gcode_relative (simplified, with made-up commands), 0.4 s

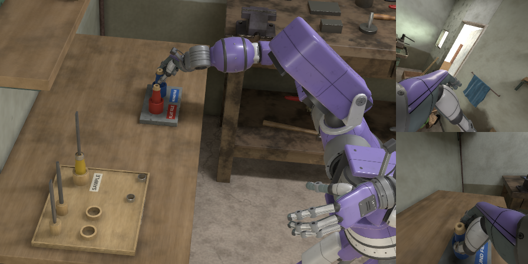R 551 -599 95, 59 1 -81, 2 -100 -1, 33, tips 14 22 124, 23 69 125, 6 70 125, -10 43 57. L 249 380 456, 84 -38 -38, -44 -89 -7, 96, tips 15 12 123, 21 -106 124, 4 -106 125, -13 -107 122. Base. Camera 523 1239 1291, -5 -79 -61, -100 2 6

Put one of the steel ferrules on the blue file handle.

T1 G91 G1 X-1.9 Y0.6 Z5.2 A0.0 B0.0 C0.0 S41.3
T1 M100 (thumb) 0.9 -0.2 0.0
T1 M100 (index) 0.1 1.2 0.0
T1 M100 (middle) 0.0 1.6 0.0
T1 M100 (ring) 0.1 -1.3 5.9
